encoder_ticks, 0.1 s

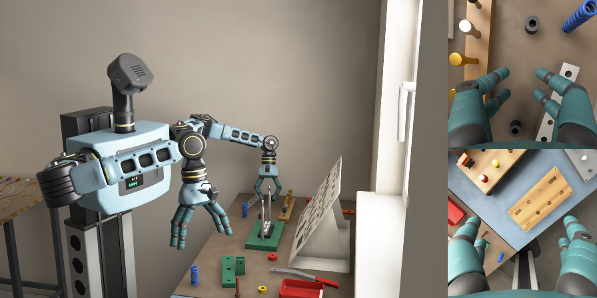R joints 105 44 -86 96 -87 100 -18, 513 -198 1062, 16 -6 -98, -34 -94 0, 112, tips 19 -66 131, 19 66 131, -19 66 131, -19 -66 131. L joints 94 121 -111 79 -69 78 161, 188 632 833, 17 -30 -94, -88 -47 -1, 35, tips 18 26 131, 19 -26 131, -19 -26 131, -19 25 131. Torso joints 660. Base. Camera 1229 -1064 1581, -58 77 -26, 81 59 -2
3244,2552,1066,3142,1055,3185,1841,112,19,-66,131,19,66,131,-19,66,131,-19,-66,131,3121,3429,790,2952,1265,2940,3881,35,18,26,131,19,-26,131,-19,-26,131,-19,25,131,660,0,0,2048

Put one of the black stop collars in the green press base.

3242,2553,1065,3144,1054,3183,1842,112,19,-66,131,19,66,131,-19,66,131,-19,-66,131,3245,3483,680,2958,1470,2991,3874,35,18,26,131,19,-25,131,-19,-25,131,-19,25,131,661,0,0,2048
